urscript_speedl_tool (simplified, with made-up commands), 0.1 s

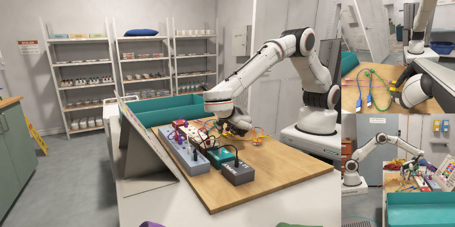R 220 315 763, -15 78 60, 95 -4 30, 5, tips 21 47 177, 22 86 178, 9 61 105, -14 57 94, -30 56 84. Base. Camera 388, -2 29 96, 100 6 0

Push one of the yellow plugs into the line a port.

speedl(in_tool([0.004, 0.019, 0.031, 0.00, 0.00, 0.00]), a=5)
rq_move(245)
set_thumb([0.000, 0.000, 0.000])
set_index([0.000, 0.000, 0.000])
set_middle([0.000, 0.000, 0.000])
set_ring([0.000, 0.000, 0.000])
set_little([0.000, 0.000, 0.000])
set_base([0.000, 0.000, 0.00])
